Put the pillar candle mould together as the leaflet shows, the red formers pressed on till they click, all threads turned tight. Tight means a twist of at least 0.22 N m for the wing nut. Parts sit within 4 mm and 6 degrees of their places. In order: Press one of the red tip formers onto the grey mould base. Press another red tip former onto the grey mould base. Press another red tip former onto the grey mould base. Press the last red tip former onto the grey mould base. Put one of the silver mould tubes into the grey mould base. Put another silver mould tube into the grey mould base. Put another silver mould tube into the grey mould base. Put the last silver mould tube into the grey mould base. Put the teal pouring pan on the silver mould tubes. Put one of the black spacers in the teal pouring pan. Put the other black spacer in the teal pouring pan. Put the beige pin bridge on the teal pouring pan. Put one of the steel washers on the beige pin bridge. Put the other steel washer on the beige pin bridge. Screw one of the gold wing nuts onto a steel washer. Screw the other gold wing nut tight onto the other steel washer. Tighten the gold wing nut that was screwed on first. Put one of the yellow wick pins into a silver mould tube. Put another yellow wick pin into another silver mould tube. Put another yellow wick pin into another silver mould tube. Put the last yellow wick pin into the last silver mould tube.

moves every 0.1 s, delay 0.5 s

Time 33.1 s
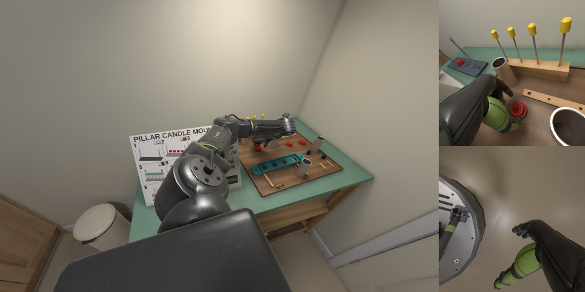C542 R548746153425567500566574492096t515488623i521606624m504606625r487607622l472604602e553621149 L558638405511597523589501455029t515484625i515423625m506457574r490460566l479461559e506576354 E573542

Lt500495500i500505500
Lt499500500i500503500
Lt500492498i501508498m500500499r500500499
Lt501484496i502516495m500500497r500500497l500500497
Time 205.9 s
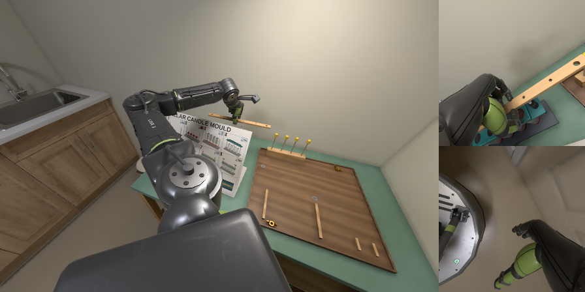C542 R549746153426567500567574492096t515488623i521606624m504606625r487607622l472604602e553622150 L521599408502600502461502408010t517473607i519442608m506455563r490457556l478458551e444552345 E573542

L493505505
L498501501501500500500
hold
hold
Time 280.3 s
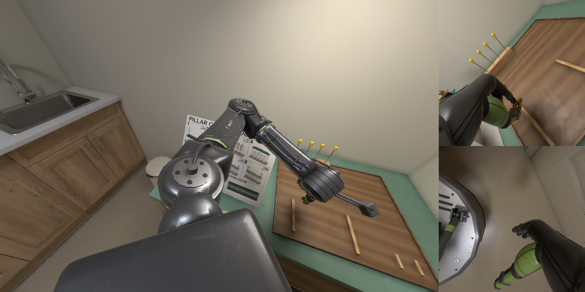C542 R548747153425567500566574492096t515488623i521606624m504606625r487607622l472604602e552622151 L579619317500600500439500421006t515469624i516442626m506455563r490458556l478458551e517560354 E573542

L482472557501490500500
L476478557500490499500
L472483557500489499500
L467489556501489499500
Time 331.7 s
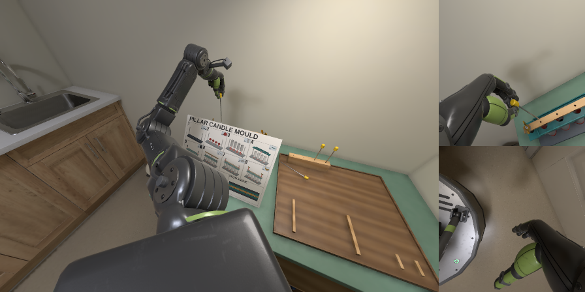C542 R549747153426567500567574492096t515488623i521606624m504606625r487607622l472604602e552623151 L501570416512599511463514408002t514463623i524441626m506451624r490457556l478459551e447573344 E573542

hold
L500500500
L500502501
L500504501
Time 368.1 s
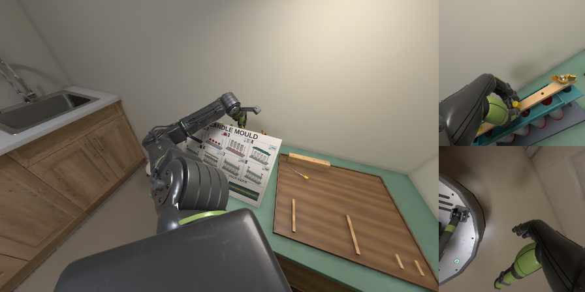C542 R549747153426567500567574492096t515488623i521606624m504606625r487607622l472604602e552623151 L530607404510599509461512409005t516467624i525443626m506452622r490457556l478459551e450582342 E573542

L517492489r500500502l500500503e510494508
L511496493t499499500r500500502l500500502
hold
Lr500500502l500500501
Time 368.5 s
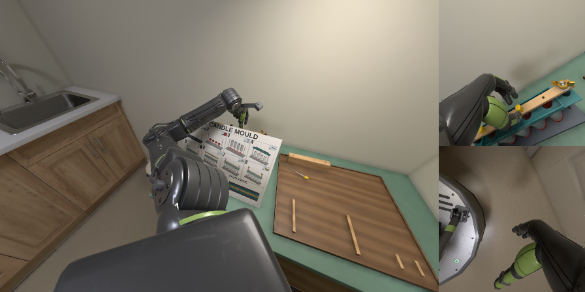C542 R549747153426567500567574492096t515488623i521606624m504606625r487607622l472604602e552623151 L531602403511599509461512409028t516477625i525432626m506437624r490459559l478459553e451580344 E573542

Lr500500502l500500501
hold
Lt500504501i499495501m500503498
Lt500515502i497483502m499517486
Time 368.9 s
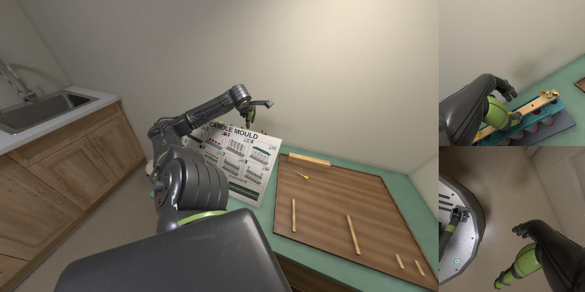C542 R548746154426567500566574492096t515488623i521606624m504606625r487607622l472604602e553622151 L538598399510599509461512409030t515476624i524431626m506431625r490459563l478460557e454576347 E573542

Lt500527500i495472500m499524469
Lt501530497i494473497m500520461
Lt500522497i494481496m501506469l501501501
Lm501502485
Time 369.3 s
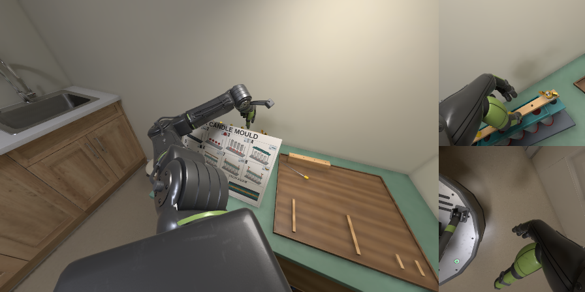C542 R549746153426567500567574492096t515488623i521606624m504606625r487607622l472604602e553622151 L538598399510599509461512409030t515476624i524430626m506431625r490459566l478460559e454576347 E573542

Lt500504499m501501494
Lm500501495
L502498497t500490501i500506502
L512495491501501502500t500484501i500512502
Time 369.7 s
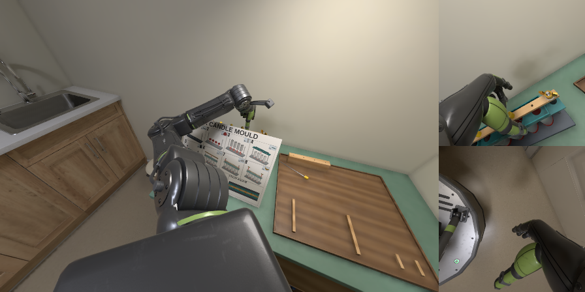C542 R549746153426567500567574492096t515488623i521606624m504606625r487607622l472604602e553622151 L538598399510599509461512409062t515505624i518400625m505457587r490459566l478460559e454576347 E573542

L525492484502502504500t500485497i500512501e513470514
L538493477503504507500t500488491i500511496e524451521
L547498471503506510500t501487483i500510490e537445523
L554501466504508513500t501489486i501513483
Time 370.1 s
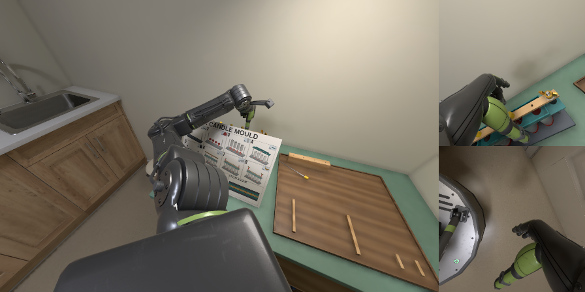C542 R549746153426567500567574492096t515488623i521606624m504606625r487607622l472604602e553622151 L538598399510599509461512409071t515512623i515394624m506457576r490459566l479461560e454576347 E573542

L558503464505508514500t501490491i501511486
L557508464506509514500t500497497i501509492
L556514464506510514500t500497499i500503498
L552522466507510515500t500499500
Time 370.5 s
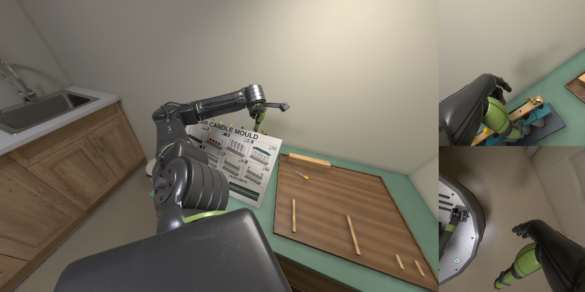C542 R549746153426567500567574492096t515488623i521606624m504606625r487607622l472604602e552622151 L550597392503599511456512411043t515492618i515411623m506457574r490459566l479461560e460565352 E573542

L548530468508509514500t500496499i500503499m500500498r500500499l500499498e574499486
L543539471509509513500t500501500i500501500m500499500r500501500l500500499
L537547474508509513500t500498499i500504499m500500499r500500499l500500499
L530549478508509511500t500501500i500501500m500500501r500500501l500500501
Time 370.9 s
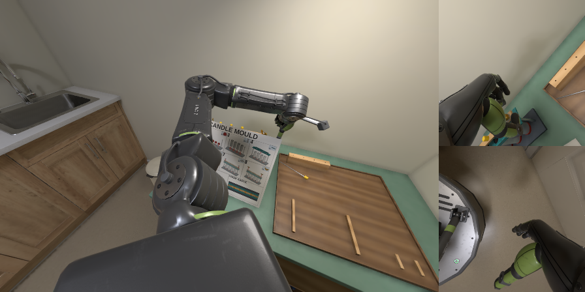C542 R548747153425567500566574492096t515488623i521606624m504606625r487607622l472604602e552623151 L573600378484597520443508418025t517481606i516426607m506457574r490459566l479461560e486545359 E573542

L525548482508508509500t500497500i500503500m500500499r500500499l500500499
L520543486507506507500t500501501i499498501m500500501r500500501l500500501e538524474
L516537489505505505500e529526477
L511529492503503503500e516528485
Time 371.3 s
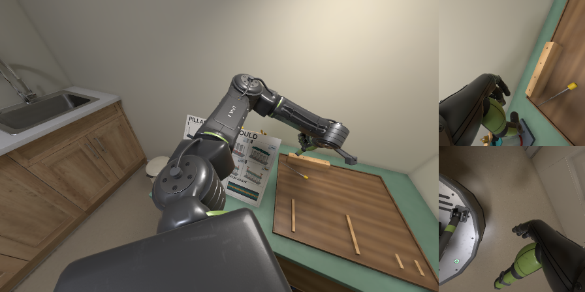C542 R548747154425567500566574492096t515488623i521606624m504606625r487607622l472604602e552622151 L592614366468588534432503427022t516479606i517427607m506456574r490460565l479461559e518542353 E573542

L506523495502502502500i500499500
L502513499
hold
hold
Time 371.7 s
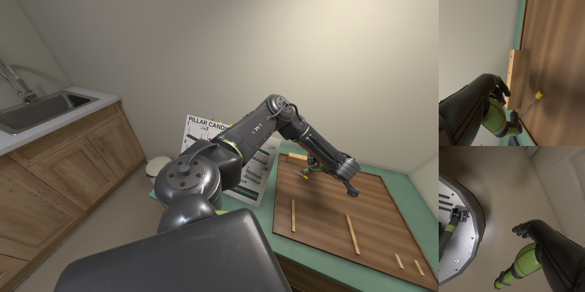C542 R548747153425567500566574492096t515488623i521606624m504606625r487607622l472604602e552622151 L602634359460579547424501434021t516478606i517428607m506457574r490460565l479461559e539553342 E573542

hold
hold
hold
L498498501
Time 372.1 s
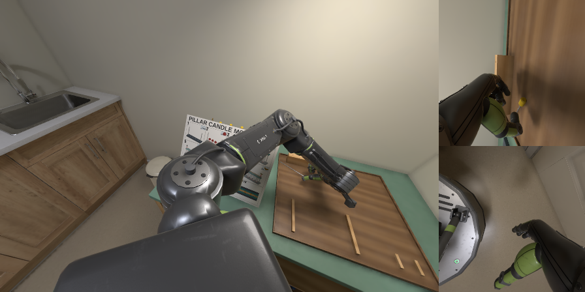C542 R548747154425567500566574492096t515488623i521606624m504606625r487607622l472604602e552622151 L605642357459576550423500436023t516479606i517427607m506457574r490460566l479461560e544561337 E573542

hold
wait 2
L500505498500501500500
L500510496
L500511497
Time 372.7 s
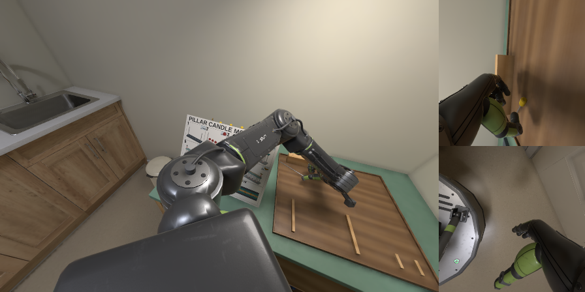C542 R548747153425567500566574492096t515488623i521606624m504606625r487607622l472604602e552622151 L605642358459577550423500436023t516479606i517427607m506457574r490460566l479461560e544561337 E573542

L500509498
L499507499
L499506499
hold
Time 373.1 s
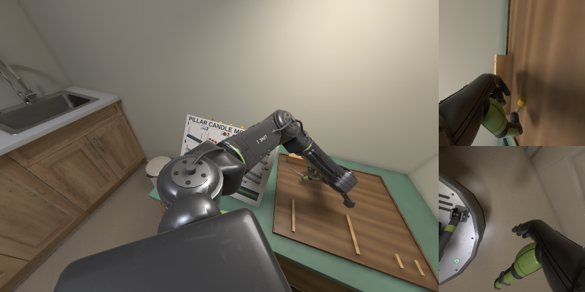C542 R548747153425567500566574492096t515488623i521606624m504606625r487607622l472604602e552622151 L605643357460576550422500437023t516479606i517427607m506457574r490460566l479461560e544562337 E573542

hold
hold
hold
L498499500499501500500
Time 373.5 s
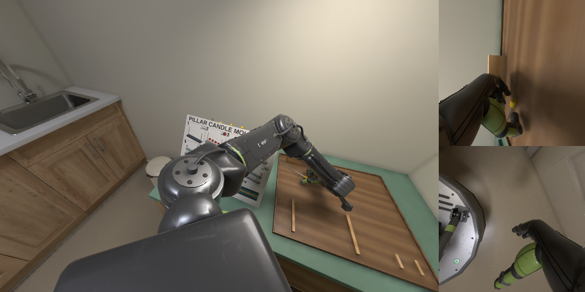C542 R548747154425567500566574492096t515488623i521606624m504606625r487607622l472604602e552622151 L605648357460576550422500437023t516479606i517427607m506457574r490460566l479461560e545565335 E573542

L498500500
L498500500
L499501499
hold
hold
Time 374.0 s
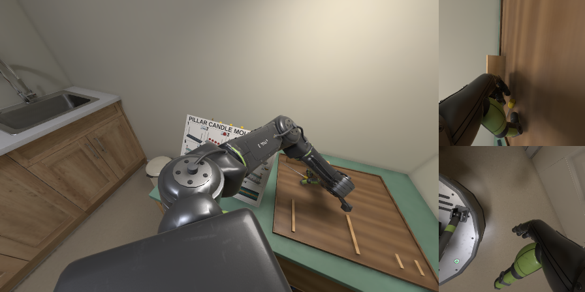C542 R548747154425567500566574492096t515488623i521606624m504606625r487607622l472604602e552622151 L605648357460577550422500437023t516479606i517427607m506457574r490460566l479461560e545565335 E573542

hold
L499500500t501495500i501505500
L499500500501499500500
hold
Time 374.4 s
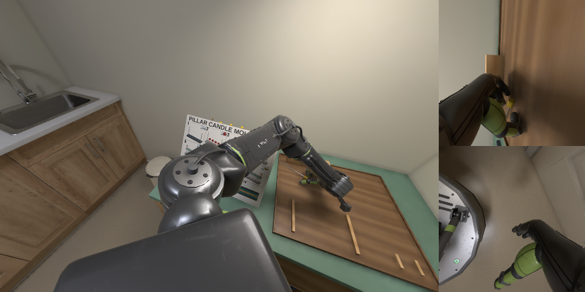C542 R548747153425567500566574492096t515488623i521606624m504606625r487607622l472604602e552622151 L605649357460577550422500438023t516479606i517427607m506457574r490460566l479461560e544566335 E573542

Li500505500
hold
Lt500498500i500505500
Lt501497500i501505500
Lt501497500
Lt501497500i501505500
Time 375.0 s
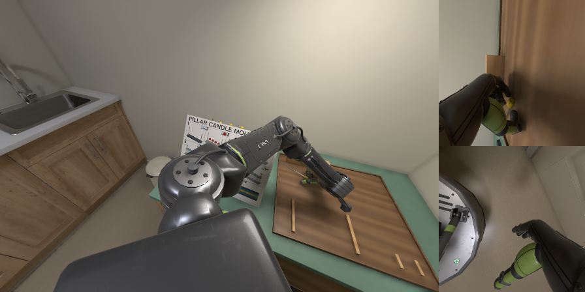C542 R548747154425567500566574492096t515488623i521606624m504606625r487607622l472604602e552622151 L605649357460576550422500437016t517475606i517431607m506457574r490460566l479461560e545566335 E573542

Lt500497500i500504500
Lt500497500i500504500
Lt500497500i500504500
Lt500496500i500504500
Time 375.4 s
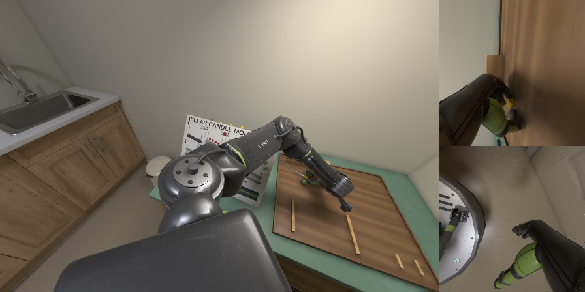C542 R548747154425567500566574492096t515488623i521606624m504606625r487607622l472604602e552622151 L605649357460576550422500437012t517473606i518436607m506457574r490460566l479461560e545566335 E573542

Lt500498500i500504500
Li500501499
L499499500t501497498i501503498m500500497r500500498l500500498
Lt501495497i501505497r500500497l501500497
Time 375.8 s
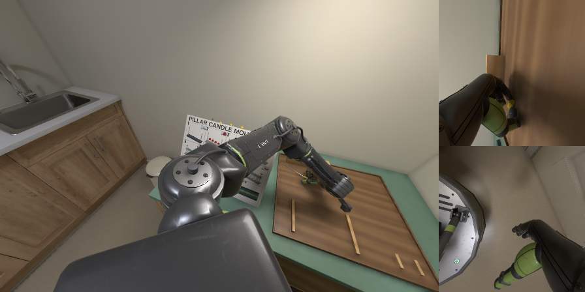C542 R548747154425567500566574492096t515488623i521606624m504606625r487607622l472604602e552622151 L605649357460576550422500437006t517469606i518440607m506457574r490460566l479461560e545566335 E573542

L499497500t501496498m500500497
L498494500t500498499i500504499m500500497r500500497l501499497
L498490500499500500500i500503499m500500497r500500497
L499487501m500500497l500500498
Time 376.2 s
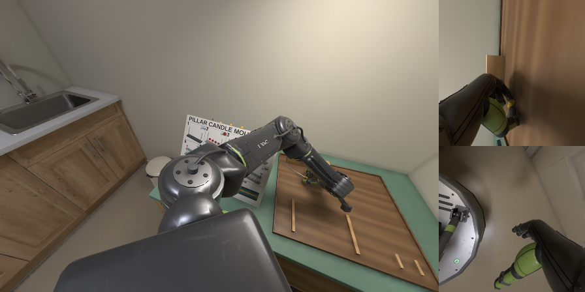C542 R548747154425567500566574492096t515488623i521606624m504606625r487607622l472604602e552622151 L605649357460576550422500437003t517467607i518442608m506457574r490460566l479461560e545566335 E573542

L499488500m500500497r499499498l500499498
Lm500499498
hold
hold
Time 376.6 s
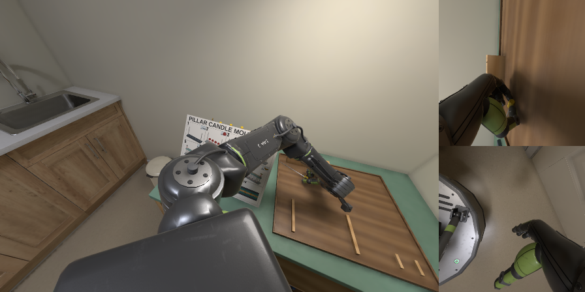C542 R548747154425567500566574492096t515488623i521606624m504606625r487607622l472604602e552622151 L605648356460576550422500437003t517467606i518442607m506457570r491460563l479461556e545565335 E573542

L498491492497506497500
L496482483493513494500
L494476479489517492500
L493475479487519492500i501504498e466479525
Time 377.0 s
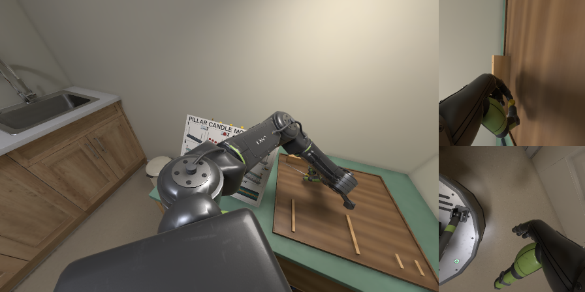C542 R548747154425567500566574492096t515488623i521606624m504606625r487607622l472604602e552622151 L605644356460577550422499437003t517467606i518442608m506456567r490459560l479459554e544563337 E573542

L493474481485521493500i501505498r500499499e461480523
L493474484484522494500t500497499m500500499r500499498l500500499
L494475490483523496500t501496498i501506497m500500498r500499498l500500498
L495476495482523497500m500500497r500499498l500499498
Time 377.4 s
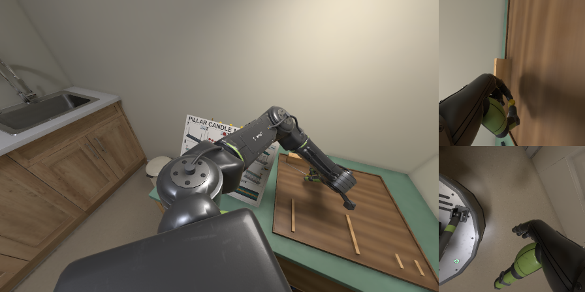C542 R548747154425567500566574492096t515488623i521606624m504606625r487607622l472604602e551622151 L604641353467581549417500445003t517466606i518442608m506456566r490459560l479459554e539559341 E573542

L497479500482522499500m500499498r500499498
L499482504483521500500
L502484508485519500500
L505486510487518501500
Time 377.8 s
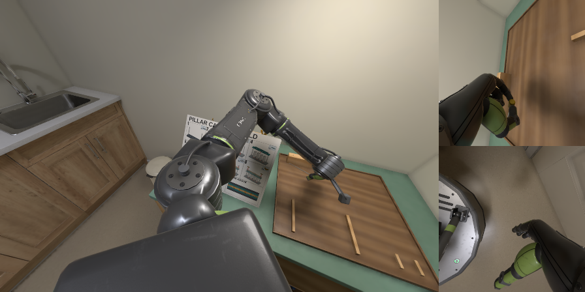C542 R548747154425567500566574492096t515488623i521606624m504606625r487607622l472604602e552622151 L603631344489592537404500472003t517467606i518442608m506456566r490458559l479459553e523552352 E573542

L506489509489517501500
L505493505494517500500
L503497502498514499500
hold
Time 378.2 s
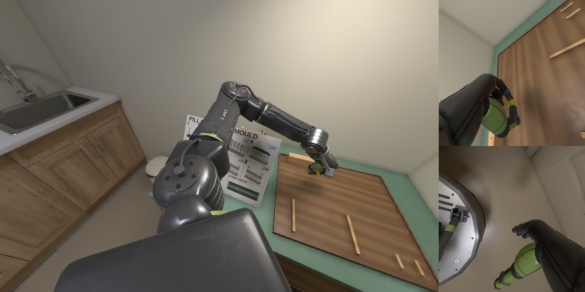C542 R548747153426567500566574492096t515488623i521606624m504606625r487607622l472604602e552622151 L602623343499599515400498504003t518467606i518442608m506455563r490457557l478458551e510548356 E573542

L499499499500502500500t499497498i501505497m500500499
Lt499498499i500504498m500501500
Lt499499499i500503498m500501502r500500501l500501501
Lm500501503r500501502l501501502
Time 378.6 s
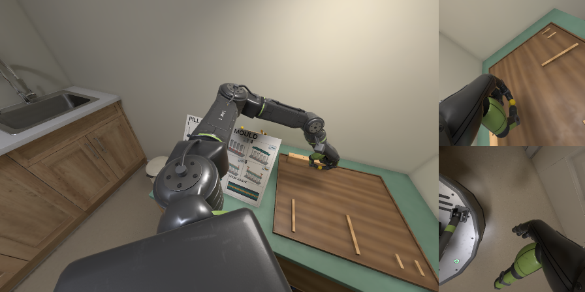C542 R548747153425567500566574492096t515488623i521606624m504606625r487607622l472604602e552622151 L604619346500600501404499528003t518467606i518442608m506455563r490457556l478458551e509550356 E573542

Li501503498m500500503r500501503
L500499499l501501502
hold
hold
